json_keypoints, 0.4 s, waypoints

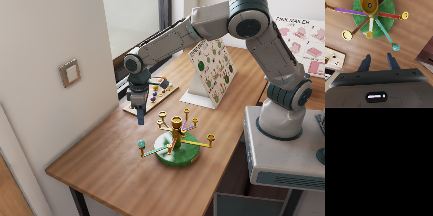R 560 90 174, 1 0 -100, -9 100 0, 48. Base. Camera 338 831 758, 16 -80 -58, -99 -17 -3
{"arm": {"points": [559.0, 90.1, 294.2, 562.7, 56.2, 174.2, 556.7, 124.1, 174.2]}, "base": [0.0, 0.0, 0.000]}

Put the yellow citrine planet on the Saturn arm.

{"arm": {"points": [574.5, -53.2, 293.1, 565.1, -86.3, 173.2, 583.7, -20.7, 173.0]}, "base": [0.1, 0.0, 0.000]}
